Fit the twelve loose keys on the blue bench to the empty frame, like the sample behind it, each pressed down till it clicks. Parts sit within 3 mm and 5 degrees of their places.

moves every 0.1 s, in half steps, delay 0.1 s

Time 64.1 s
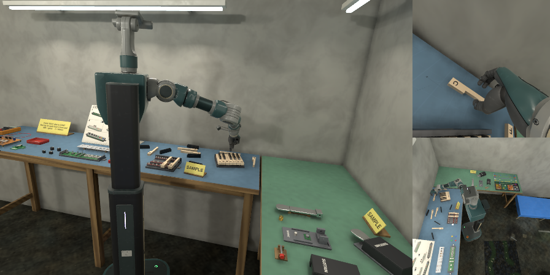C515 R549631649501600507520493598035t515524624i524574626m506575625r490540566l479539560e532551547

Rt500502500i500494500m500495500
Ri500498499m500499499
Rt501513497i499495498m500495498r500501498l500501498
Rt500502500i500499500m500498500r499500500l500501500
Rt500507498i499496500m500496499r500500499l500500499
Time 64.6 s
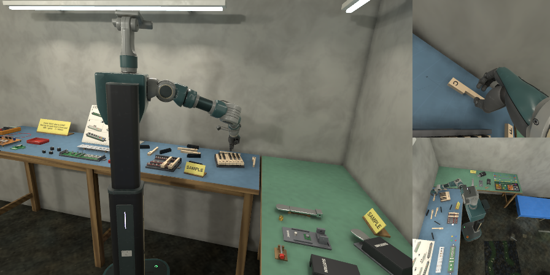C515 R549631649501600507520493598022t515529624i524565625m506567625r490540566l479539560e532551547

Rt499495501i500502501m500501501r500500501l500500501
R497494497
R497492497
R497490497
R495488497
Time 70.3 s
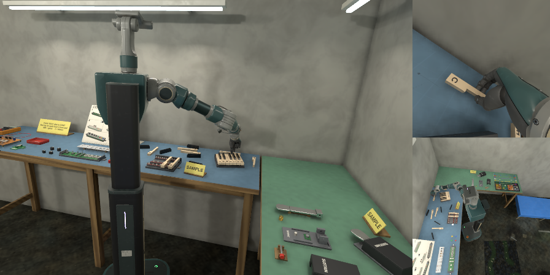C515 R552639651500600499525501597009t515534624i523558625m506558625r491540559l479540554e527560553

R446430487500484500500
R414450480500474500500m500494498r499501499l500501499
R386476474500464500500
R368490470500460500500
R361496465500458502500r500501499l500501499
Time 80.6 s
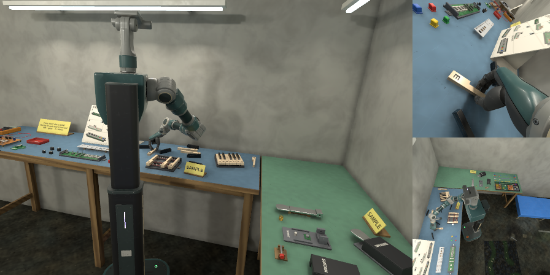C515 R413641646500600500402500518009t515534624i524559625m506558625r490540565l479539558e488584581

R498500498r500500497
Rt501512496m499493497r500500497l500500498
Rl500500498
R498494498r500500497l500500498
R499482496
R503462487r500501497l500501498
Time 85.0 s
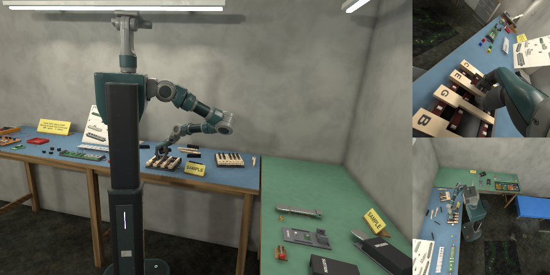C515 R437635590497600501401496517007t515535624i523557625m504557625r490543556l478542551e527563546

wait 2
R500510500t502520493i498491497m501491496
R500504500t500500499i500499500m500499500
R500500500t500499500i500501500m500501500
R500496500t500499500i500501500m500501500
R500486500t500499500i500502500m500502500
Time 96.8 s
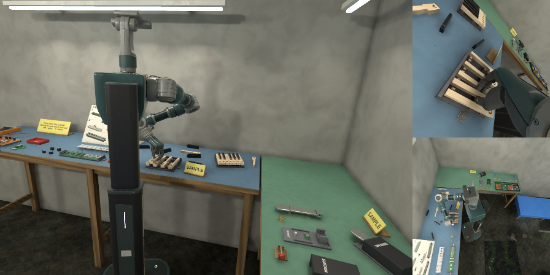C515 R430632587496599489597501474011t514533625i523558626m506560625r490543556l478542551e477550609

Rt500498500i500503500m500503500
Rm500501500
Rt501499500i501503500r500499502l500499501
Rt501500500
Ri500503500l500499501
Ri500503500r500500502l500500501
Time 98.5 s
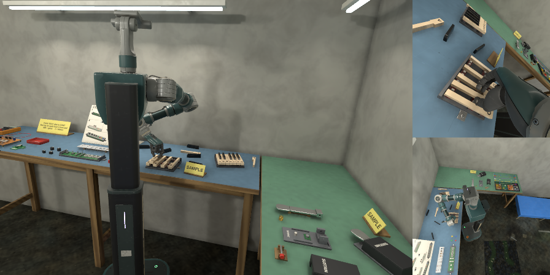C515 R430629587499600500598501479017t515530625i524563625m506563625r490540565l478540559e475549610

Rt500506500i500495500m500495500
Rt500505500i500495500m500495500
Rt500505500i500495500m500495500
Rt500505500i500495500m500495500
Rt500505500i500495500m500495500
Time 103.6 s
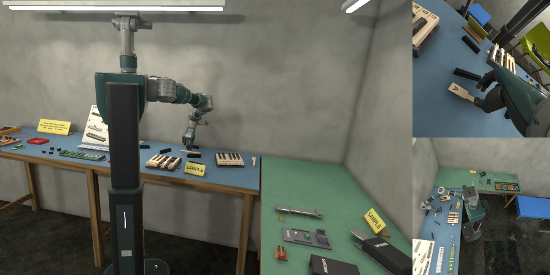C515 R477634642500600500476500403020t515529624i524565625m506564625r490540566l478539560e499547599

hold
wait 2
R499506506
R501514512
R499522513
R500522508502500500500t500502500i500497500m500498500
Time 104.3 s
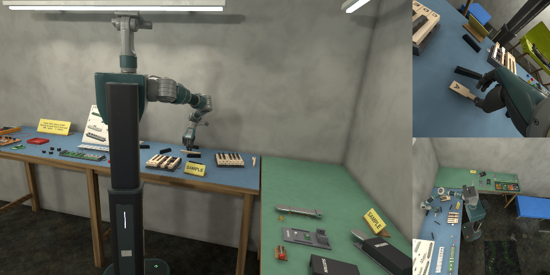C515 R477635643500600500476500403020t515529624i524565625m506564625r490540566l478539560e497549600

R499520504t500504500i500495500m500495500
R500514500
R497510497t500503500i500495500m500495500
R499504496t500503500i500495500m500495500
Rt500503500i500495500m500495500
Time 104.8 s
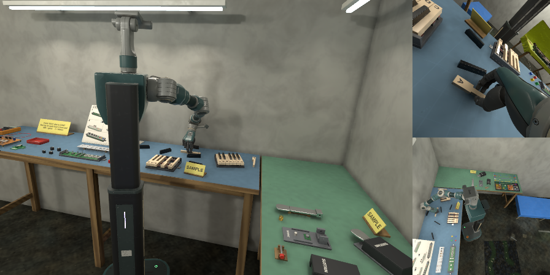C515 R477640645500600500475500403012t515533624i524560625m506560625r490540566l478539560e493552601

Rt500501500i500499500m500500499
Rt501506498i499498499m500499499r500500499l501500499
Rt501511497i499496498m500496498r500500497l501500497
Rt501513496i498494498m500495498
Ri499493497m500493497r500500497
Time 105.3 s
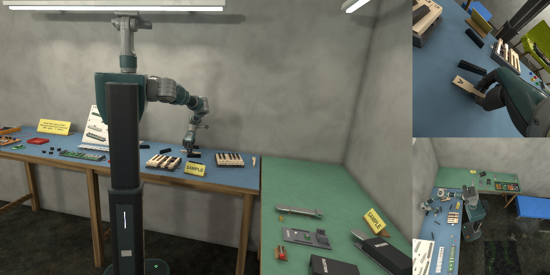C515 R477640645500600501476501403009t515534624i524558626m506558625r490540565l479539559e493552601

Rt501512496r500500497l501500498
Ri499493498l501501498
Rr500500497l501501498
Rr500500497l500500498
hold
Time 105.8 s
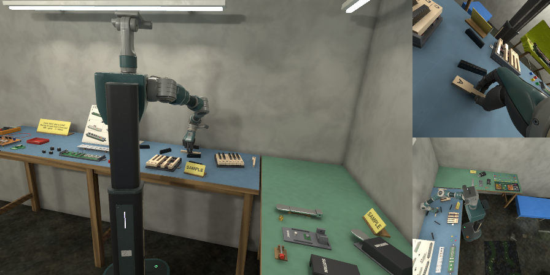C515 R477640645500600501476501403008t515534624i524557625m507557625r490540561l479540555e493552601

Rr500501497l500500498
R497498497
hold
Rr500501499l500501499
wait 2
R497486497i499494498r499501499l500501499
R496472493500502500500
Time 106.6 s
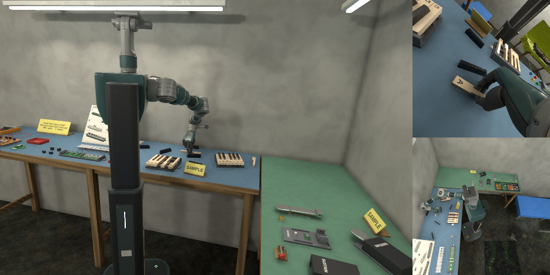C515 R477640645500600501476501403008t515534624i524557626m507557625r490541557l478541552e493552601

R491444477500514498500e544462484
R483428459500528498500e567452471
R473434432500546498500e587456448
R464458410498562498500e591472429
R456480393496574499500e588478417
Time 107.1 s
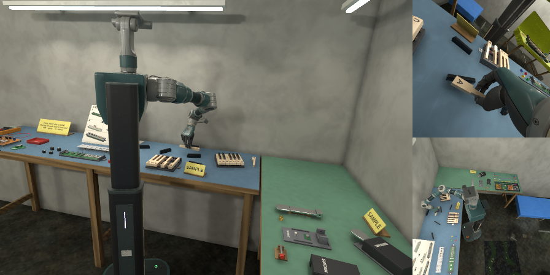C515 R474628638502600501459501409008t515534624i524557626m507557625r490542556l478542551e506543595

R453494389496580499500
R452500386496582499500
R452500386496582499500
R455500387496580499500t502512496r500501500
R458502393496578499500
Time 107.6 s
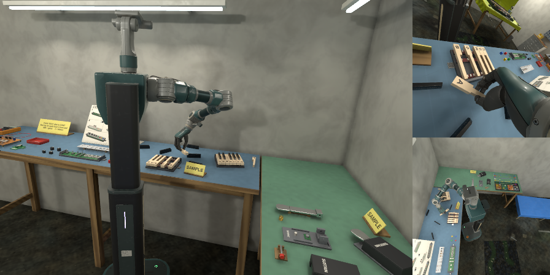C515 R465625614503600497415501447008t515534624i524557626m507557625r490542556l478542551e526538572

R460502404496570501500
R465500414498562502500
R470500431498548502500
R476500446498538500500
R484506465498526500500
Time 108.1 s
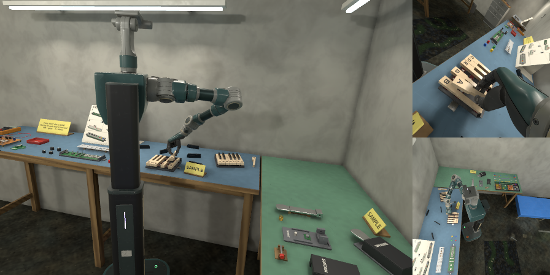C515 R455626588500600493400501509008t516534624i524557626m507557625r490543556l478542551e535532554

R489510476498516500500
R493516485498508500500
R494516493
R497512497
hold
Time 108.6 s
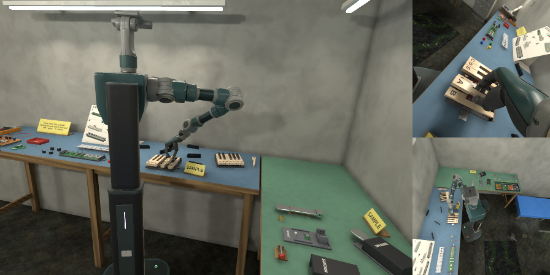C515 R453628583499600492402500522008t516534624i524557626m507557625r490543556l478542551e535532552

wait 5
R496500499
hold
hold
hold
R496502499500500502500
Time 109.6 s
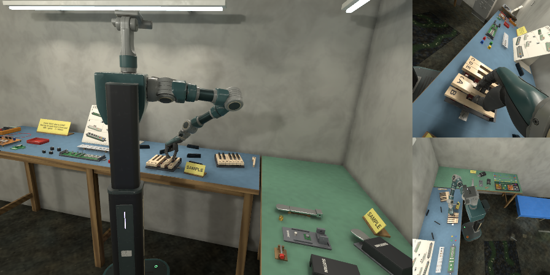C515 R453629583499600491402500522008t516534624i524557626m507557625r490543556l478542551e535533553

R496506499499500504500
R496508499499500504500
R496508499
R496508499498500502500
R498506498497500503500
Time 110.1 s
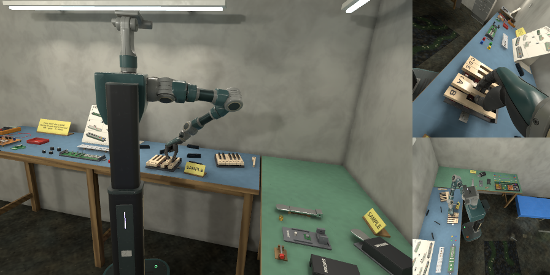C515 R452631583496600491402498522008t516534624i524557626m507557625r490543556l478542551e535534553

R498506498496500501500
R498508498496500499500
hold
R498506500498500500500t502513496m499496499
hold
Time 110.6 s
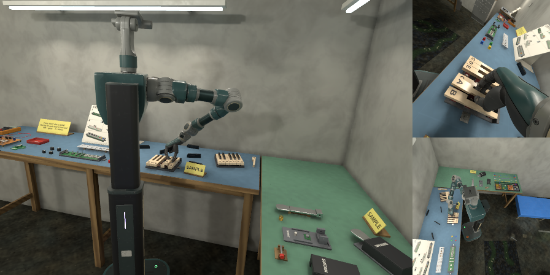C515 R452632583495599488402498522008t516533624i524556625m507556624r490543556l478542551e534534555

hold
R498500498
hold
hold
hold
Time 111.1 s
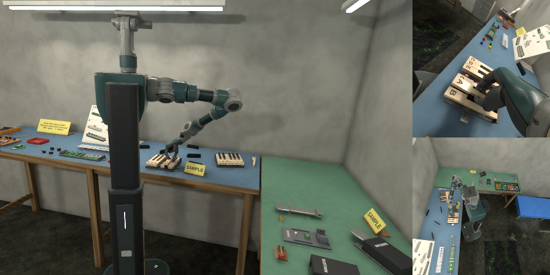C515 R452631583494599487403497522008t516533624i524556625m506556625r490543556l478542551e534534554

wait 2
R498498498
R498494498
R498492498
R495490497
R495490497502500500500
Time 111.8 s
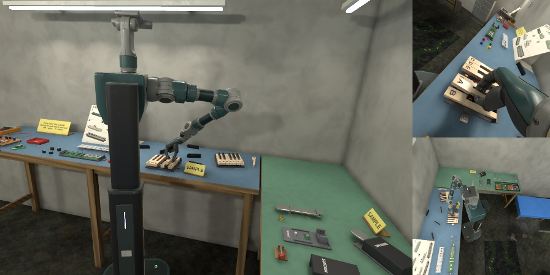C515 R452631584495599487403498522008t516534624i524557626m506557625r490543556l478542551e534534554

R495492497504500499500
R497496497506500499500
hold
R497500495502500498500
hold
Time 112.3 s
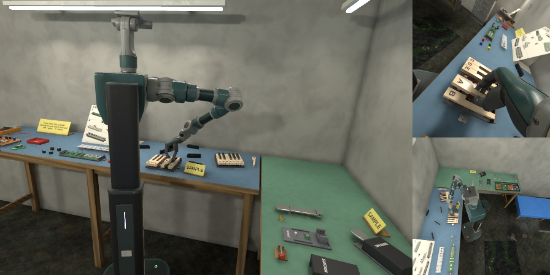C515 R452629584495599490402497522008t516534624i524557626m506557625r490543556l478542551e535533553

hold
hold
hold
R497500497502498500500
R499502496502496500500
R499504496500496500500t500513496
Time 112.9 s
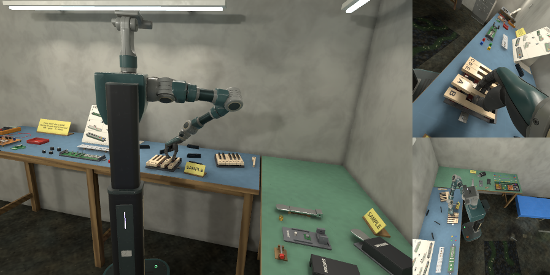C515 R452629583496599491402498521008t516534624i524557626m506557625r490543556l478542551e535533553

R497506497
R497508497
R498508498498500500500
R498508500496500501500
R498506500494500501500
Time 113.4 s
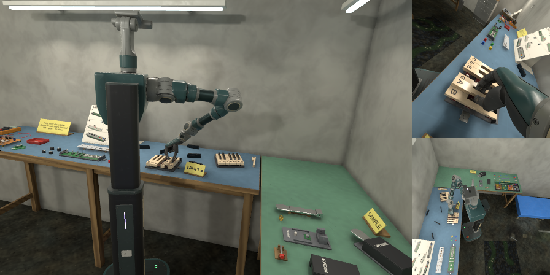C515 R452631583496599489402498520008t515534624i524557626m506557625r490543556l478542551e534534554

R498504498
hold
hold
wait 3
R497500497500502500500
R499500496500504500500
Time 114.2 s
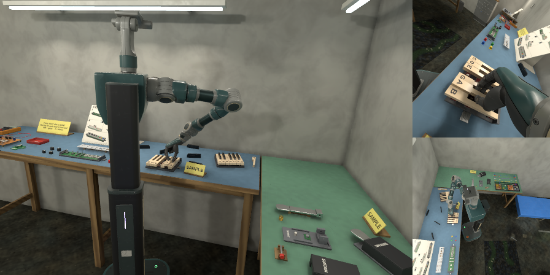C515 R452632583495599487402498520008t515534624i524557626m506557625r490543556l478542551e534535555

hold
hold
R495500497500494498500t502512497
R493498497500490500500
R493498497500492500500
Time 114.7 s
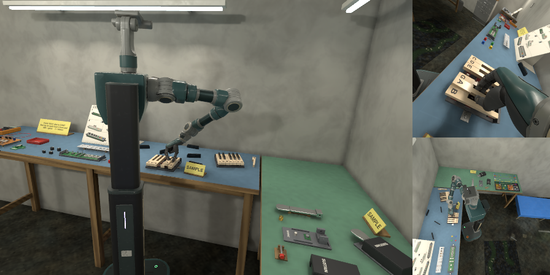C515 R452632583496599487402498519008t515534624i524557626m506557625r490543556l478542551e534535555

hold
R497498497500502500500
R497498497500504500500
R497500497500504500500
hold
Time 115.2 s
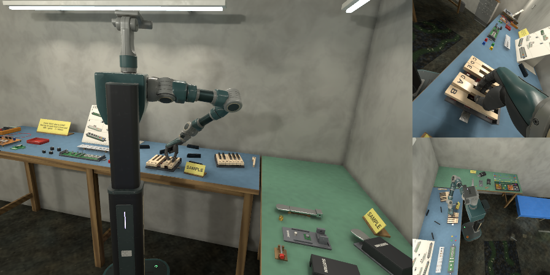C515 R452632583495599487402498519008t516534624i524557626m506557625r490543556l478542551e534535555

hold
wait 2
Rt501506498i499497499m500498499
Rt501500500i500499500m500499500
Rt500499500i500501500m500501500
Rt500499500i500502500m500502500
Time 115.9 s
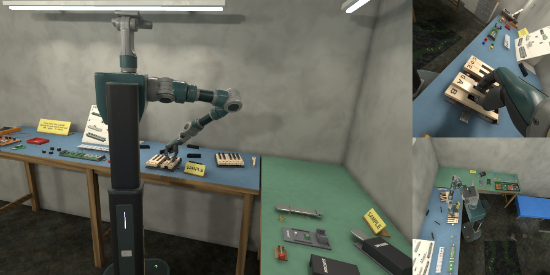C515 R452632583495599487402498519009t515533624i524557626m506557625r490543556l478542551e534535555

Rt500498500i500503500m500503500
Rt500498500i500503500m500503500
hold
Rt501500500m500502500
R498498498t500501500m500502500
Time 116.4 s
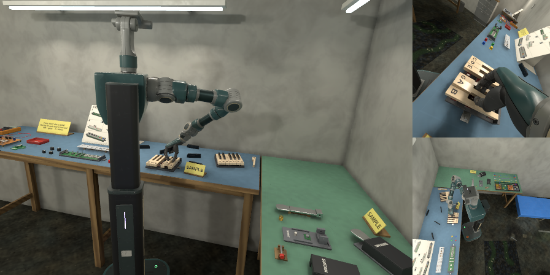C515 R452632583495599487402498519015t515531624i524561626m506560625r490543556l478542551e534535555

R497494497
R497490497502500500500m500502501
R497484497505500497500i500502500m500503501r500499501l500499501
R497484497513500493500m500501500r500500503
R497486495521500491500i500501500r500499504l501498505
R497490495519500494500r500498507l501499503
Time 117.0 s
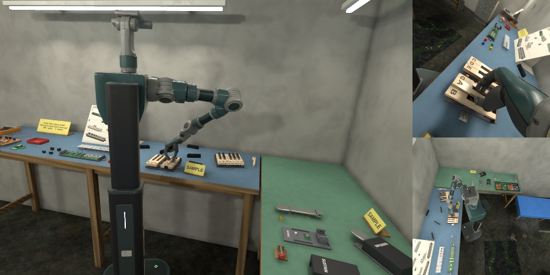C515 R452630583497600491402499519016t515531625i524562626m506563626r490542557l478541552e535534553

R497494495l501499506
R497498497504500499500r500499504
Rr500500502l500499504
Rt500505500i500493500m500495500r500500502
hold
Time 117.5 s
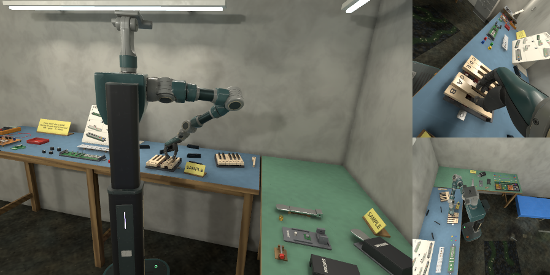C515 R453629583500600500402500519016t515531625i524562626m506562625r490540565l479539558e535532551

Rt500505500i499493499m500495500
Rt500505500i499492499m500495500
Rt499505500m500495500
Rt499505500i500496500m500495500
Rt500502500m500499500
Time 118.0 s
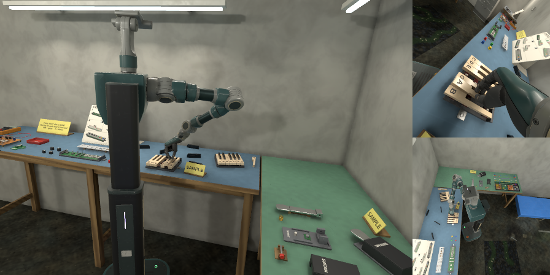C515 R453629583500600500402500519000t515539625i524552626m506555625r490540566l478539559e535532551

Rt501506498i499497499m500497499r500500499l501500499
Rt501511496i499495498m500495498r500500497l501501497
Rt501513495i498493497m499494497
Rt500504499i499498499m500498499r500500497l501501497
Rt501503499i499498499m500499499r500500497l500500498
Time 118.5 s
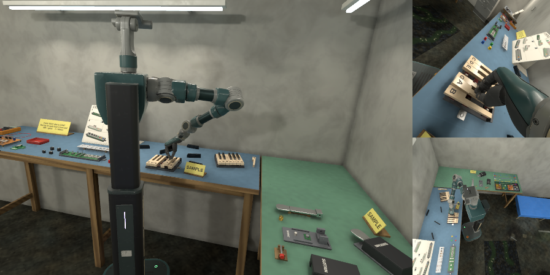C515 R453629583500600500402500519000t515543624i524550625m506551625r490540563l479540557e535532551

R498506498t501503499l500500498
R498510498r500501498l500501498
R498514498m500499500l500501499
R498514498
R498514498
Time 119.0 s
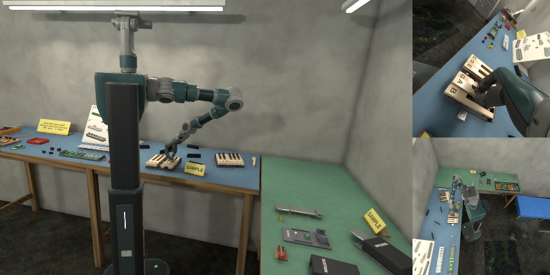C515 R453630583500600500402500519000t515542624i523550625m506551625r490541560l479541554e535533552

R500516498
R500518498t501506498i499497499m500498499r500500501l501499501
R500520498t501507498i499496499
R500518500
Rr500501499
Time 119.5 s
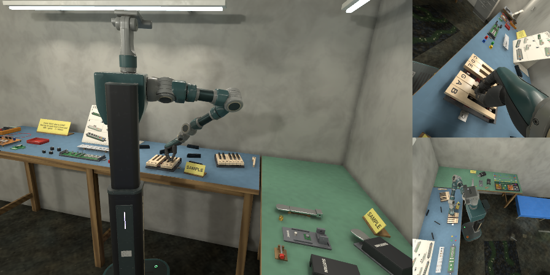C515 R452632583499600500402499519000t514540624i523548625m507550624r490541561l479540555e535534553

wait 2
R500510500
R500500500
R500488500
R501478504500504500500m499498499l500501500
R502472518500512500500t501502499i500501500m500502500r500499501l500500501
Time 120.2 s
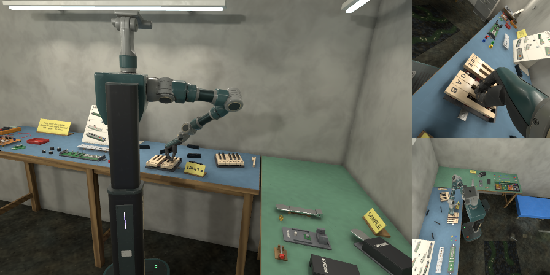C515 R453631583500600500402500519000t515542624i523549625m507551625r490542560l479540555e535534552

R509474541500524500500t501493500i501511502m500509500r500500502l500500502
R523482575500540500500t500487500i501513501m500513500l500498503
R539492604502556500500i500513500r500500502
R557498619502566500500r500500502l500500502
R569500620500570500500l500500502
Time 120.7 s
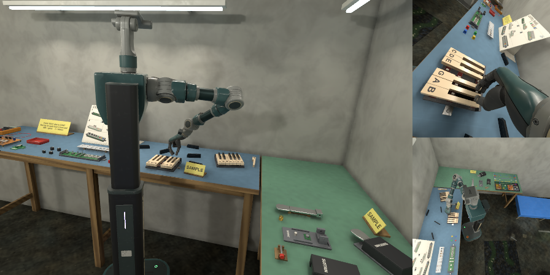C515 R457626598500600500410500544015t515532624i524561626m506563625r490541562l479539558e535532551

R583498617500572500500r499500502
R594498610502574500500
R606498600502574500500
R614498590502574500500r500499501
R622498578502572500500
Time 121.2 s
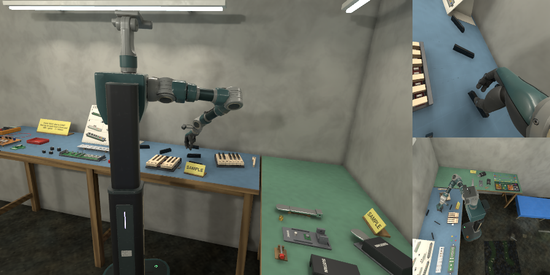C515 R476626624499600499448500585020t515529624i524565626m506564625r490541565l478539560e535532553

R627498564502572498500
R632498551502574498500
R636498540502574498500
R637500527500574498500e498498511
R638498515500574498500
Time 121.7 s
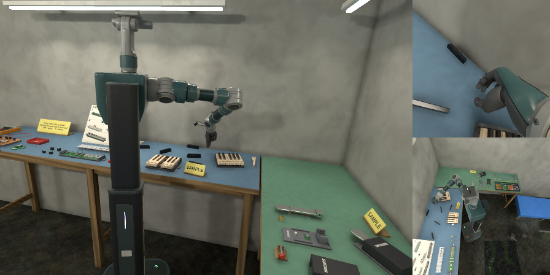C515 R511626643499600501515500599020t515529624i524565626m506564625r490540566l478538560e535533553

R635496501500574498500
R634500487500572498500
R630500476500572500500
R626498466502572500500
R617498454500574498500
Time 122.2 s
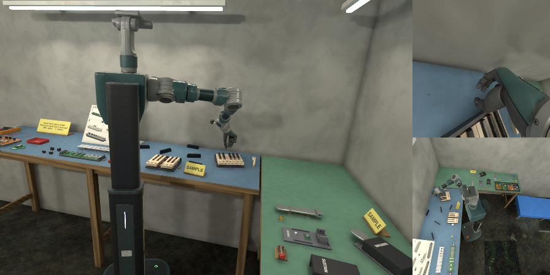C515 R546626644499600500571500571020t515529624i524565626m506564625r490540566l478538560e534533555

R611498445500572498500
R600498441500570498500
R589498437500566500500
R571498439500560500500
R557498442500552500500
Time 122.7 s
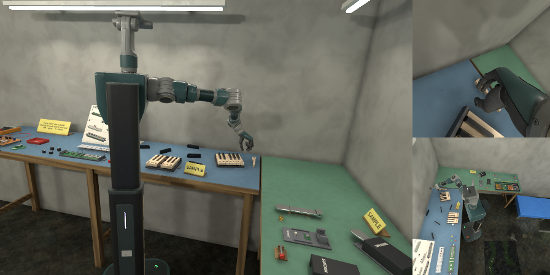C515 R571626632500600501598500522020t515529624i524565626m506564625r490540566l478538560e534534555

R541500452500542498500
R531504463498532498500
R517520476498522500500
R511534483500514500500
R502534491
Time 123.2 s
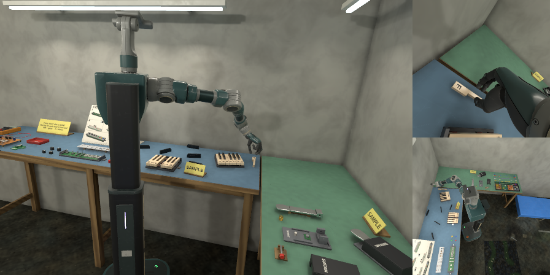C515 R584628620500600500598500482020t515529624i524565626m506564625r490540566l478538560e533536557

R501522494
R497508497500500500500
hold
hold
hold
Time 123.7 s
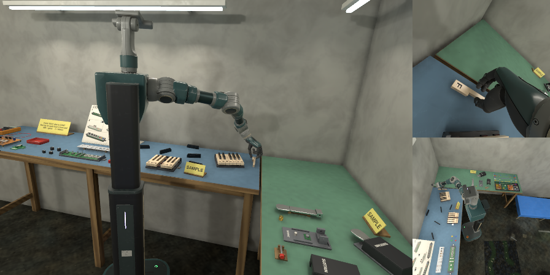C515 R585633619500600500598500479021t515529624i524565626m506564625r490540566l478538560e532539559

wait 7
Re498514498
Re499522494
R497498497e498526492
Re498526492
Re496526493
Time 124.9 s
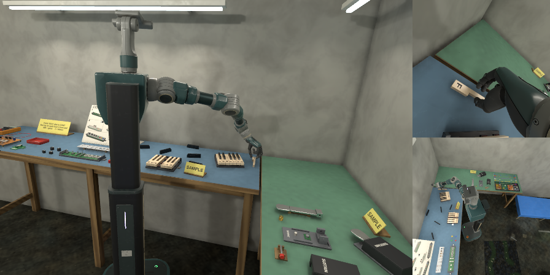C515 R585633619500600500598500479021t515529624i524565626m506564625r490540566l478538560e532541557

Re496526493
Re494528493
Re494530493
Re494532491
R496498499e492536492
